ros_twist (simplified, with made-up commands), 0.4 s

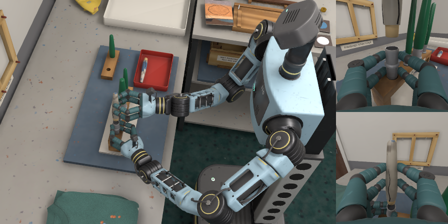R 598 26 268, 100 8 0, 8 -100 0, 14, tips 19 -15 130, 19 15 130, -19 16 131, -19 -19 130. L 601 33 134, 63 -78 0, -78 -63 -2, 17, tips 18 16 129, 19 -17 130, -19 -17 130, -19 17 130. Base. Camera 468 910 1469, -3 -59 -81, -100 -4 7

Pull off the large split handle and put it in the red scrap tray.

right_twist: {linear: {x: -0.011, y: -0.002, z: 0.002}, angular: {x: 0.02, y: 0.01, z: -0.01}}
right_gripper: {position: 0.000}
right_thumb: {thumb_x: 0.000, thumb_y: 0.000, thumb_z: 0.000}
right_index: {index_x: 0.000, index_y: 0.000, index_z: 0.000}
right_middle: {middle_x: 0.000, middle_y: 0.000, middle_z: 0.000}
right_ring: {ring_x: 0.000, ring_y: 0.000, ring_z: 0.000}
left_twist: {linear: {x: 0.000, y: 0.000, z: 0.000}, angular: {x: 0.00, y: 0.00, z: 0.00}}
left_gripper: {position: 0.002}
left_thumb: {thumb_x: 0.000, thumb_y: 0.000, thumb_z: 0.000}
left_index: {index_x: 0.000, index_y: 0.000, index_z: 0.000}
left_middle: {middle_x: 0.000, middle_y: 0.000, middle_z: 0.000}
left_ring: {ring_x: 0.000, ring_y: 0.000, ring_z: 0.000}
cmd_vel: {linear: {x: 0.000, y: 0.000}, angular: {z: 0.000}}
